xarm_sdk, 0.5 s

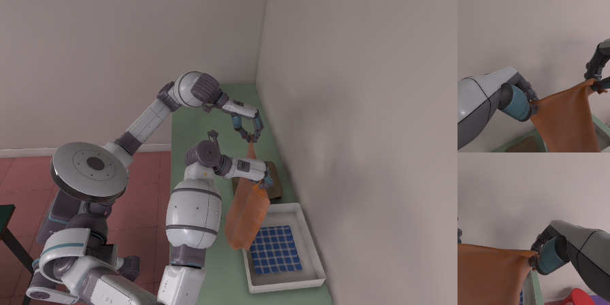R 710 -86 605, 39 26 -89, 89 -37 28, 0, tips 23 52 151, 30 72 154, 6 69 153. L 711 103 633, 27 -24 -93, -95 6 -30, 0, tips 22 -53 151, 30 -72 155, 6 -69 153. Base. Camera 481 -741 1371, 13 72 -69, 99 -12 6
right.set_servo_cartesian([709.6, -86.1, 605.0, 162.3, -21.7, 74.1])
right.set_gripper_position(0)
right.move_thumb(23.2, 51.6, 150.7)
right.move_index(29.8, 72.3, 154.5)
right.move_middle(5.8, 69.3, 153.0)
left.set_servo_cartesian([710.8, 103.5, 632.7, -162.4, -12.4, -97.7])
left.set_gripper_position(0)
left.move_thumb(21.5, -52.8, 150.9)
left.move_index(30.3, -72.4, 155.0)
left.move_middle(6.3, -69.3, 153.5)
base.move(0.0, 0.0, 0.0)

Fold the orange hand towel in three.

right.set_servo_cartesian([705.1, -84.5, 607.8, 162.0, -21.7, 74.2])
right.set_gripper_position(4)
right.move_thumb(24.2, 67.4, 144.3)
right.move_index(29.1, 58.4, 148.7)
right.move_middle(6.1, 64.1, 150.7)
left.set_servo_cartesian([706.5, 105.3, 635.1, -162.1, -12.5, -97.7])
left.move_thumb(24.4, -69.9, 144.0)
left.move_index(29.3, -56.5, 148.5)
left.move_middle(6.3, -63.9, 151.1)
base.move(37.5, -11.5, -0.1)
